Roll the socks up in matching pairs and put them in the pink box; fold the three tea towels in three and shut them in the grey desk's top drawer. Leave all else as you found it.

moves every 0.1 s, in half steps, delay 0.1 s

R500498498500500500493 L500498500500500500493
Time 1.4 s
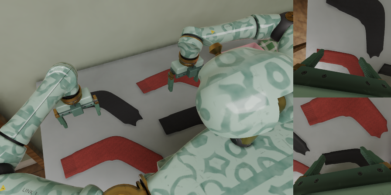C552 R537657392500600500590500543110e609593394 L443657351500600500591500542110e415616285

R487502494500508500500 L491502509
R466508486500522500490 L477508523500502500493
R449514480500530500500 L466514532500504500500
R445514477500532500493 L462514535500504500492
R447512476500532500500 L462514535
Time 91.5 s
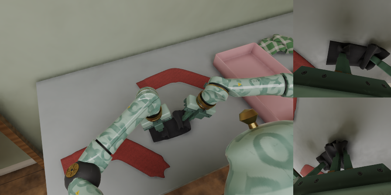C552 R539683367462592503592538492010e631621355 L514684356522597508592476533000e458640294

L487502496
L483502494
L483502492
L483500492
L485500494
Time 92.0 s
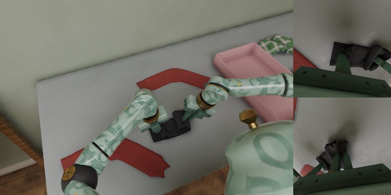C552 R539683367462592503592538493010e631621355 L510685355522597508592476532000e455640292

L483500494
L481500492
L481500492
L481496492
L485478494
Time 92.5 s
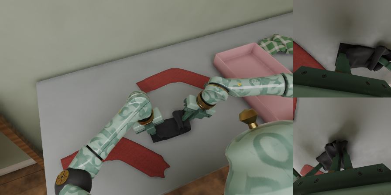C552 R539683367462592503592538493010e631621355 L506685353522597508591476532000e451640289

L490458497
L492448497
L492452497
L494470497
L498488498
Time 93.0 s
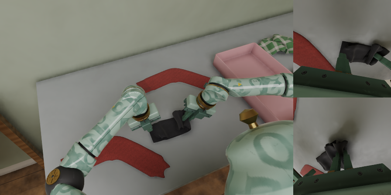C552 R539683367462592503592538493010e631621355 L503676352522597509591476533000e448635290

hold
hold
R498498498498498486500 L481490490498500502510
R496496499499496476500 L459482481497498506512
R494492497500496470500 L447478476497498508500
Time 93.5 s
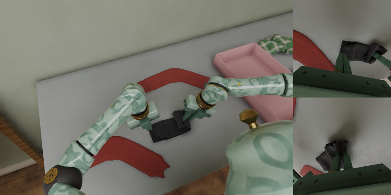C552 R539683367467594502594533493010e627619357 L500673351521597508592478533012e445632288

R496492497500496470500 L448478474497498508506e469484480
R496492497498494470500 L451478476497498506500
R496492497498494470500 L449480476495498507506
R496490497498496470500 L449478476495496509500
R496488499500496470500 L449478476495496509506
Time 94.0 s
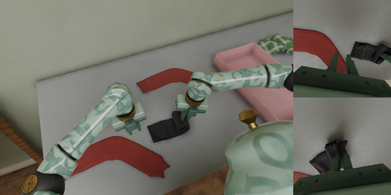C552 R537681366493600501600507497010e611612361 L486668345514599505592485535024e437627283

R496488499500494470500 L449478476497498508500
R496490497498494470500 L449480476497498508504
R496490497500494468500 L451484476497498506500
R494492497502492468500 L453488476497496504504
R491494495504492469500 L451492476497496504500
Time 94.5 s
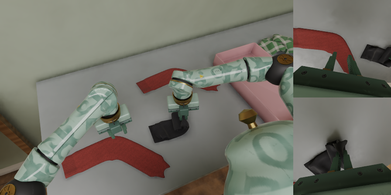C552 R536678366520598500598480502010e593605361 L473663339508600503592492538038e430621276

R491494495504490469500 L449492476497498504504e480496470
R491494495502490469500 L451492476497498504500
R491492495502492468500 L453492476499498504504
R491492495504492467500 L453492478499496506500
R492492497504490469500 L451490478499496506504
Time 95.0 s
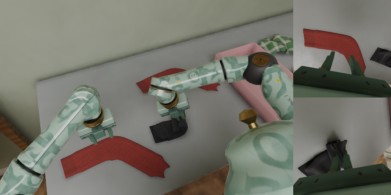C552 R534677364543590504590456508009e578602357 L462662334504600501591496540046e426620270

R492492497502490469500 L451492476497498504500
R491492495502490469500 L453492476497498504500
R487492494505488473500 L457496479
R485496492505484479500 L461500481
R483498492506482481500 L463504480
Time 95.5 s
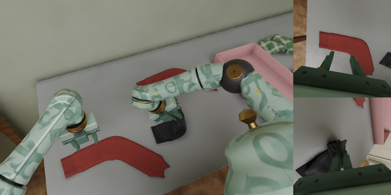C552 R531676363566574513573433514009e557601346 L448660328500600500591500542050e421617261

R481500492506482481500 L466504482
R481500492506482481500e455518465 L464504482
R483500492506482481500e464522468 L466502482
R483502490503484490500e475518479 L474504485
R481504490500488498500 L483506490
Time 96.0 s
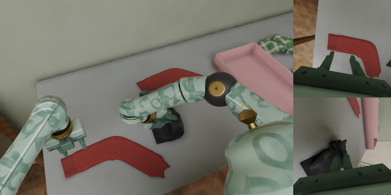C552 R526676361574562527558421521009e547605338 L439661323500600500591500542050e419618254

R483506492498492502500 L487508492
R481506492498492502500 L487506494
R481506490498492502500 L485506492
R483504490498492502500 L485506492e499512490
R485504492499496504500 L489508493
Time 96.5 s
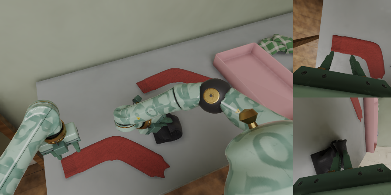C552 R521678359571563532557422526009e545606336 L435663321500600500591500542050e419619252

R485504494499498504500 L491510493
R485504494499500504500 L491512493
R487504494499500504500 L491510493
L494506497
R498500498
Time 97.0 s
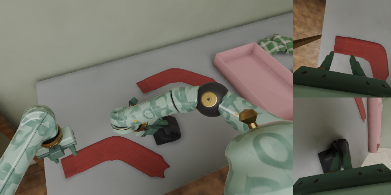C552 R517679358568566532560425528009e544608334 L432666320500600499590500543050e418622250

hold
hold
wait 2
R502498500498498500510
R504496500500500500503
R506494501500500500504
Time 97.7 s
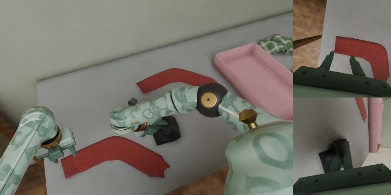C552 R517679358567567532560425529019e544607335 L432666320500600500590500543050e418622250

R506494501
R504492501498500502500
R494488497495502511500
R483482492491504521500
R476480489489504526500
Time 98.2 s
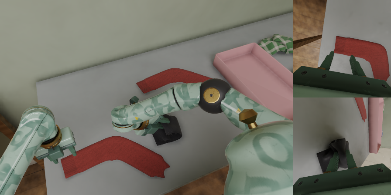C552 R517677357564571530564429530023e547604338 L432666320500600500590500543050e418622250

R478480489487504528516
R489482493488504530500
R502484500488506534531
R508484503488506534500
R508484503488506534515
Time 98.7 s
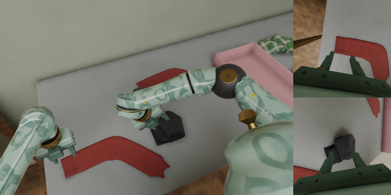C552 R513672356546586520579449533054e556600346 L432666320500600500590500543050e418622250

R508482501488506534500e578508545
R510484501488508534520
R514492498488508532500
R518500496488508532520
R521504493486510532500
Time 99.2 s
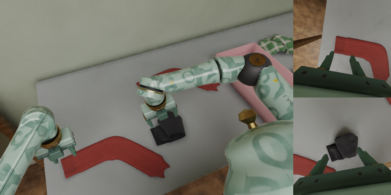C552 R516669357519598509592479532089e577602357 L432666320500600500591500543050e418622250

R522504495488510530500
R514502496492506519500
hold
R500500498
hold
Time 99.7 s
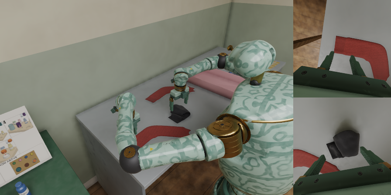C534 R541681487499600500581501558109e608619517 L472678424500600500570500571050e483633353

hold
hold
R502498500 L502498500
R503498503 L503498503 B500502500
R507500506 L507498506 B500504500
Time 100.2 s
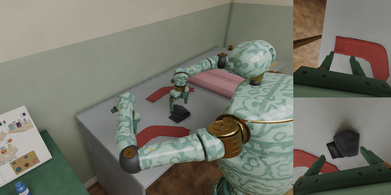C534 R542681488499600500581500558109e608619517 L472677424500600499570500571050e483633353

R508500508 L508500508 B499506500
R512498511 L509500512 B499508500
R513498515 L513498515 B499510500
R514498518 L515498516 B499511500
R516500518 L518500519 B499513500
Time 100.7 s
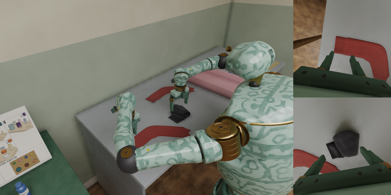C534 R542681488499600500581500558109e609619515 L472678424500600499570500571050e480633353

R520498521 L520498521 B499514500
R519498523 L519500523 B499515500
R521498525 L521500523 B498516500
R521500523 L523498526 B498517500
R523498524 L521498525 B498517500
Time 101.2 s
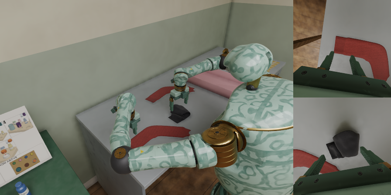C534 R542681488499600500581500558109e610619512 L472678424500600499570500571050e476633352

R523498524 L521498525 B499517500
R523500526 L521500525 B499516500
R521500525 L521498523 B499516500
R519500523 L521498523 B498515501
R518498521 L520498521 B498514500
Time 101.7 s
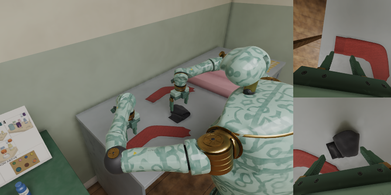C534 R542681488499600500581500558109e612618507 L472678424500600499570500571050e469633352

R518498519 L516500518 B499513500
R517498516 L514498518 B499512500
R511500513 L511500515 B499510500
R510498510 L512498511 B499508500
R508498510 L510498509 B500506500
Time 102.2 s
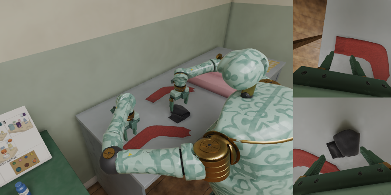C534 R541681487499600500581500559109e612618504 L472678423500600500570500571050e466633352

R507500506 B500504500
L502500502
hold
hold
hold
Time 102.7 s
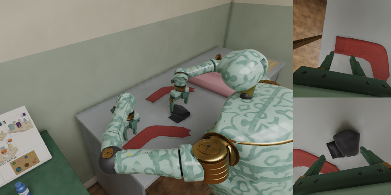C534 R542681487499600500581500558109e613618503 L471678424500600500570500571050e466633352

hold
R514506509491500510481
R529514519482500523462
R537518525479500530500
R537516525479500530480
R536514523479500528500
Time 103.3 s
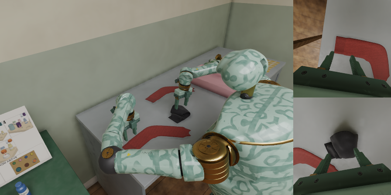C534 R547684491484598489579520558057e630624504 L472678424500600500570500571050e466633352

R534512522480502526500
R521508515488502518500
R509502506
hold
hold
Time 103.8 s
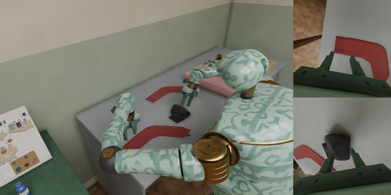C534 R552686495469593478575538554052e642628503 L472678424500600500570500571050e466633352

R500520498
R498538498
R498538498
R498524500500500498500
R500516498
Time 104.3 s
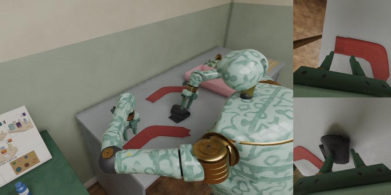C534 R552692495469593478575538554052e640630503 L471678424500600500570500571050e466633352

R502514498500500500500
hold
R502502500
R500500500
hold
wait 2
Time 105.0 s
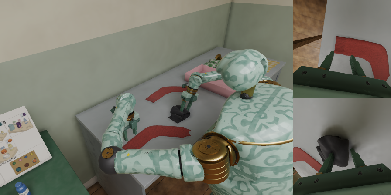C534 R552695495470593478576537554052e640631502 L471678423500600500570500571050e466633352

R498500498500500500496
R497500497500500500491
R495500497
R497500495500500500494
R495500495
R495498495500500500494
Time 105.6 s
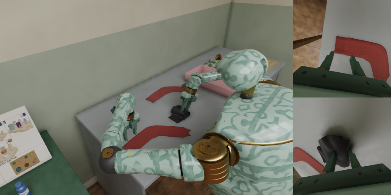C534 R551695494470593478576537554037e639631503 L471678423500600500570500571050e466633352

R495496497
R497496497500500500495
R495498495
R495498495500500500494
R495498495
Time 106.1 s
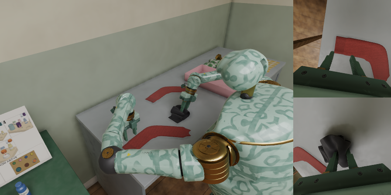C534 R550694493470593478576538554026e638631503 L471678423500600500570500571050e466633352

R495498497
R497500497
hold
R500500498500500500493
hold
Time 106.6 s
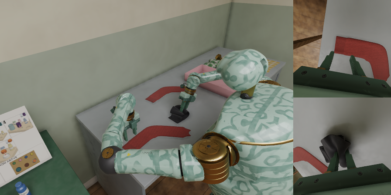C534 R549694493470593478576537554021e637631503 L471678423500600500570500571050e466633352

R500500500500500500493
hold
R500502498500500500494
R500502498500500500494
R500502498500500500494
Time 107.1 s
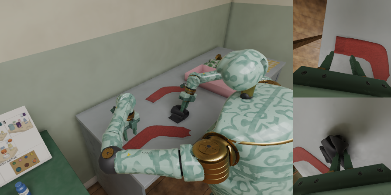C534 R549694493470593478576537554011e637631503 L471678423500600500570500571050e466633352

R500500500
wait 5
R498498498508500492500
R497496495515500481500
R497494495518500475500
R497492495518498475500
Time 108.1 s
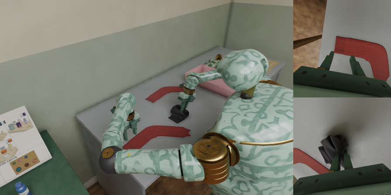C534 R548693492477596484578528556011e634630503 L471678423500600500570500571050e466633352

R497492497518498475500
R497492497518500475500
R497492495518500477500
R497490495518500477500
R497488495518500475500
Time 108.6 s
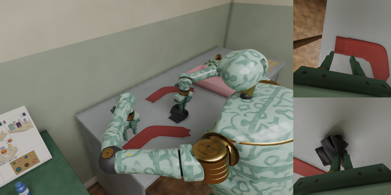C534 R547691491500600501581500559011e618623504 L471678423500600500570500571050e466633352

R497488495518498475500
R495492495518498475500
R495494495518498475500
R493494494518500473500
R494492492520500474500
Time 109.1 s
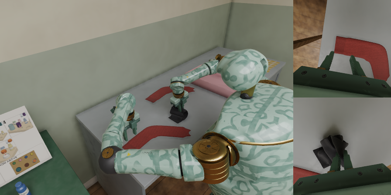C534 R546690490520597515578476558010e605618501 L471678424500600500570500571050e466633352

R494492492520498474500
R495492493520498476500
R495492493518498475500
R494492492518498475500
R494492492518500473500
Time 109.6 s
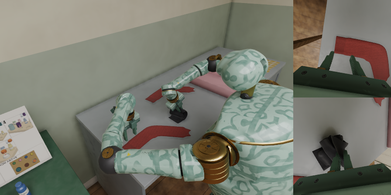C534 R544688488542585532568447551010e585612491 L471678424500600499570500571050e466633352

R492492490520500474500
R487494485519498478500
R482496481517496481500
R480498479515496481500
R480500479515496481500
